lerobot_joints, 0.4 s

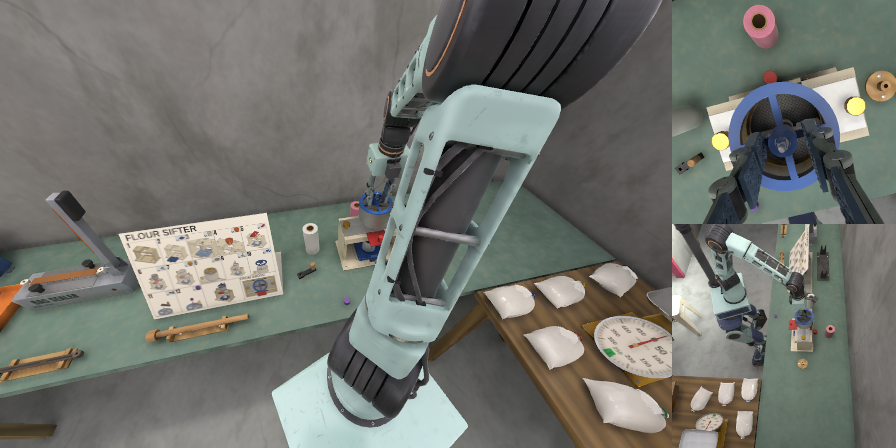R joints 67 14 29 110 -5 49 -18, 385 -303 272, 15 -5 -99, -34 -94 0, 38. Torso joints 371. Base. Camera -12 93 727, 59 -36 -73, -52 -85 0
{"j1.pos": 67.5, "j2.pos": 14.4, "j3.pos": 28.6, "j4.pos": 109.9, "j5.pos": -4.9, "j6.pos": 49.1, "j7.pos": -17.6, "grip.pos": 28, "t1.pos": 370.9, "forward.pos": 0.0, "left.pos": 0.0, "turn_left.pos": 0.0}

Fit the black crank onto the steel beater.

{"j1.pos": 63.8, "j2.pos": 18.3, "j3.pos": 28.1, "j4.pos": 101.6, "j5.pos": -7.0, "j6.pos": 53.8, "j7.pos": -14.3, "grip.pos": 28, "t1.pos": 370.8, "forward.pos": 0.0, "left.pos": 0.0, "turn_left.pos": 0.0}
